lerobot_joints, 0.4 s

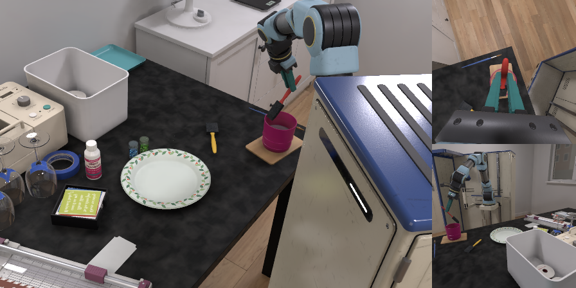R joints 80 23 -8 98 -29 52 -93, 91 -694 231, -42 -18 -89, -37 93 -1, 13. Torso joints 575. Camera 640 564 1032, -20 -76 -62, -98 19 8
{"j1.pos": 80.3, "j2.pos": 23.4, "j3.pos": -7.9, "j4.pos": 98.0, "j5.pos": -28.7, "j6.pos": 52.5, "j7.pos": -92.5, "grip.pos": 16, "t1.pos": 574.8}

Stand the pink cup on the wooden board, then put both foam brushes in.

{"j1.pos": 82.8, "j2.pos": 25.1, "j3.pos": -8.3, "j4.pos": 96.0, "j5.pos": -28.3, "j6.pos": 52.2, "j7.pos": -95.9, "grip.pos": 0, "t1.pos": 574.8}
